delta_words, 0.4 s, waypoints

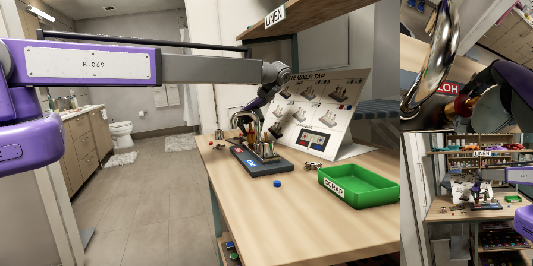R 162 222 874, 0 100 0, -93 0 37, 28, tips 14 25 122, 23 68 123, 5 68 123, -8 28 64, -17 31 56. Base. Camera 304, -3 22 97, 99 13 0

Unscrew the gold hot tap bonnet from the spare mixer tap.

R up 1 away 1 tipnear 1 ccw 22 open 3t500499499i500503500m500503500r500500499l501500501 B500500500
